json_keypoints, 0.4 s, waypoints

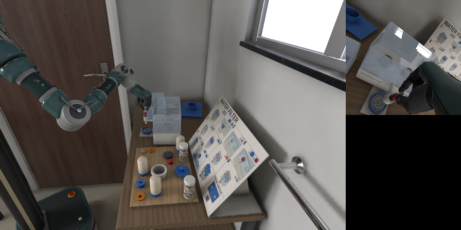R 575 -224 158, 0 0 -100, 73 -68 0, 0, tips 16 38 124, 16 56 125, 7 45 65, -10 42 58, -22 41 53. Base. Camera 138 -1043 628, 53 70 -49, 80 -60 0
{"arm": {"points": [574.2, -223.9, 278.1, 567.3, -216.8, 158.0, 581.9, -230.5, 158.1], "thumb": [15.6, 37.6, 124.1], "index": [16.2, 56.2, 125.3], "middle": [6.7, 44.6, 65.0], "ring": [-10.0, 42.3, 57.6], "little": [-21.7, 41.2, 52.7]}, "base": [0.0, 0.0, 0.000]}

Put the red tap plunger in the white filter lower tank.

{"arm": {"points": [571.4, -222.2, 277.3, 567.5, -216.1, 157.1, 582.1, -229.8, 157.5], "thumb": [16.4, 42.7, 122.3], "index": [17.0, 51.2, 123.6], "middle": [6.7, 43.6, 67.0], "ring": [-10.0, 41.3, 58.6], "little": [-21.6, 40.5, 53.5]}, "base": [0.1, 0.0, 0.000]}
